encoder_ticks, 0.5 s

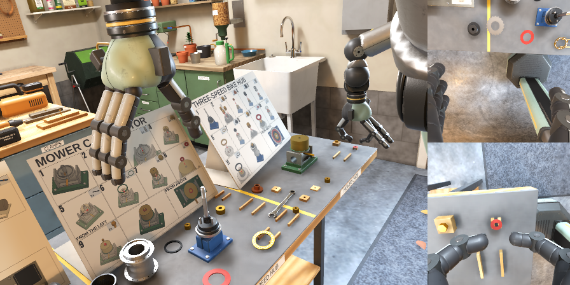R joints 105 70 -127 103 -69 1 -62, 439 -453 30, -4 -1 -100, -100 -4 4, 23, tips 0 -21 129, 23 103 129, 0 20 131, -23 103 129. L joints 2 137 11 121 -71 45 -138, 386 397 361, -1 1 -100, 0 -100 -1, 126, tips 0 76 145, 23 -74 147, 0 -74 147, -23 -74 147. Torso joints 800. Base. Camera 23 641 535, 66 -65 -39, -73 -68 -11
3244,2844,599,3215,1267,2057,1347,23,0,-21,129,23,103,129,0,20,131,-23,103,129,2068,3604,2170,3421,1239,2560,479,126,0,76,145,23,-74,147,0,-74,147,-23,-74,147,800,0,0,2048

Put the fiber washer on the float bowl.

3179,2841,640,3190,1284,2042,1325,23,0,-21,129,23,103,129,0,20,131,-23,103,129,2068,3604,2170,3421,1239,2560,479,126,0,76,145,23,-74,147,0,-74,147,-23,-74,147,800,0,0,2048
